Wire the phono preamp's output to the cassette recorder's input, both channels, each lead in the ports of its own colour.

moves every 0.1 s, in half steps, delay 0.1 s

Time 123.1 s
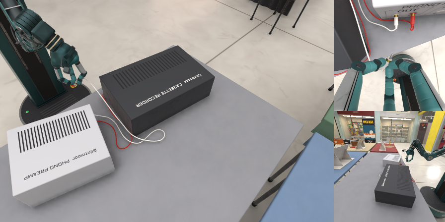C552 R418654404503600496401504511004t500483652i506503649m494503649e366639448

hold
hold
hold
hold
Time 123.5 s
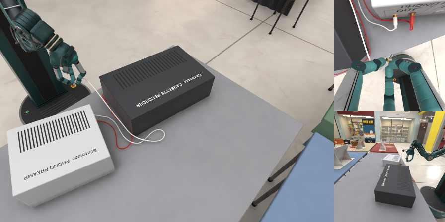C552 R418654404503600496401504511004t500483652i506504649m494503649e366639448

R498502501500498500500
R498524501501486502500
R497548500503474503500
R497560500503468503500
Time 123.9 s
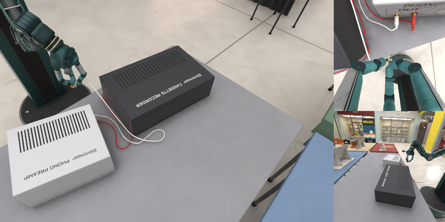C552 R417657405503600497400503505004t500483652i506504649m494503649e366640448

R498562501501466502500
R500564503503466500500
R501566504503466500500
R510572505501466502500
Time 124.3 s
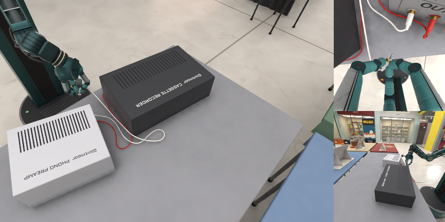C552 R417670405502600500402502480004t500483652i506503649m494503649e363642449

R515576506501470504500
R512568505500480503500
R504550502
R500528500
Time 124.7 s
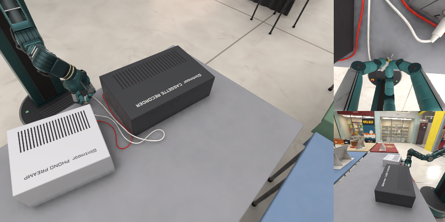C552 R419685406500600500407500463004t500483652i506503649m494503649e364643450

hold
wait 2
Rt500533478i470483470m530483470
Rt500526485i478487481m522487481
Rt500510495i496498496m504498496
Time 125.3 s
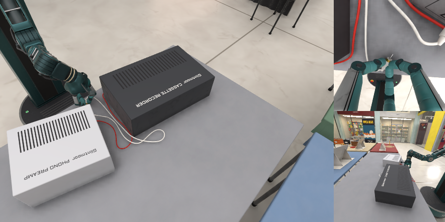C552 R419688406500600500407500463004t500483652i506503649m494503649e363644450

Rt500499500i510506503m490506503
Rt500497500i512507503m487507503
Ri513508504m487508504
hold
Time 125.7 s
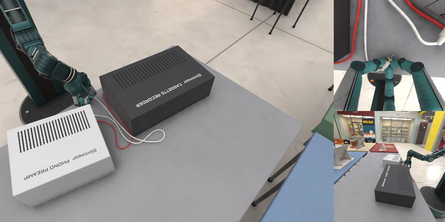C552 R419687406500600500407500463015t500481652i512507651m487507651e363644450

Ri502501501m498501501
Ri499499500m501499500
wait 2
R498474501497500500500
R497452500492498496500t500502501i498499500m503499500
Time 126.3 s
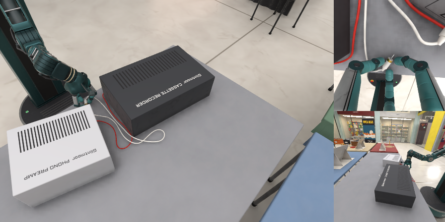C552 R419687406500600500407500463025t500479652i518511653m482511653e363644450

R492456499482496491500t500503499i495497498m505497498
R487476500474494488500t500511495i485491492m515491492
R486488502468494487500t500503499i496498499m504498499
R490490503467494486500t500507497i493496496m508495496
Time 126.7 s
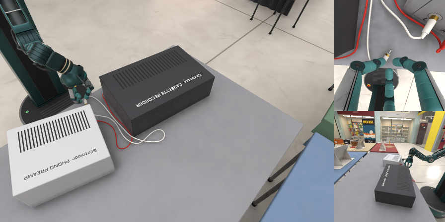C552 R418680405506599488408501460013t500484651i512507650m488507650e361648453

R492490506467494489500t500495503i507504504m492504504
R494492508467494489500
R498494510467496489500i507504504
R499494511467496489500
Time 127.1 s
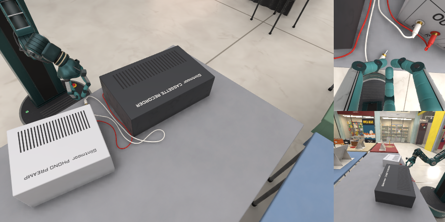C552 R416677406516592465410499456013t500484652i513507651m487507651e355658462

R502492514467494489500
R500494516467494489500
R501494517467494489500
R501494517467494489500
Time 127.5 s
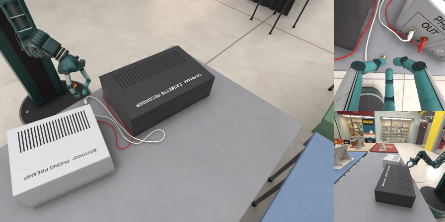C552 R416675408525579445411496454019t500482652i516509653m484509652e349665473

R501492517467496489500
R503492519465496490500
R503492519465494490500
R501492520465494490500
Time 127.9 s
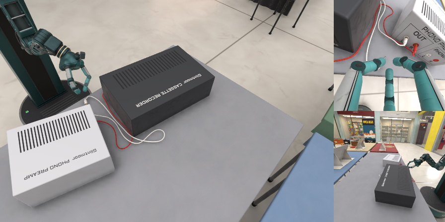C552 R417673411533561428413491452019t500482652i516509653m484509652e342671484

R501490520467496489500
R501492520466492497500
R500494513462478532500
R500498506457466570500
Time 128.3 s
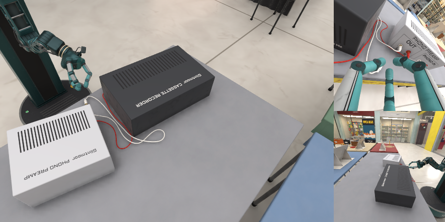C552 R418671415540540417414484451019t500482652i516509653m484509652e334674493

R502500499454460591500
R502502499455460596500
R500500500455460596500
R500498500455462596500
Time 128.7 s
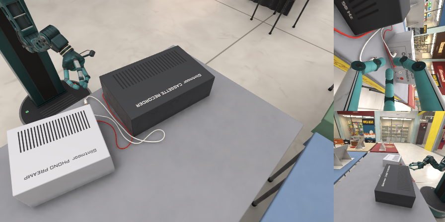C552 R418670416541535416456427448019t500482652i516509653m484509652e341672489

R500498500457462594500
R501500502457462594500
R501500502455460596500
R502500499455460596500
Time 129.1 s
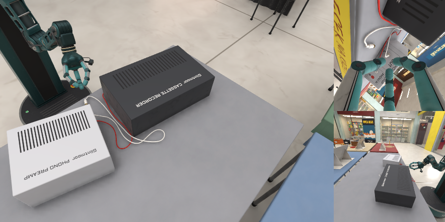C552 R417670416541536416529408475019t500482652i516509653m484509652e350669487

R502500499454462594500
R500500500454460594500
R500500500454460594500
R500500500454460594500
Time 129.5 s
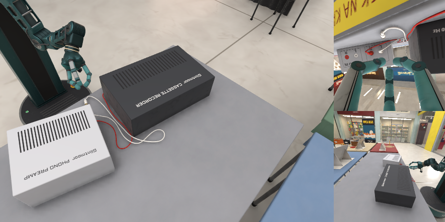C552 R418670416541536416583448519019t500482652i516509653m484509652e353668490

R498500501452460595500
R498500501454460594500
R500500500454460594500
R500500500452460592500
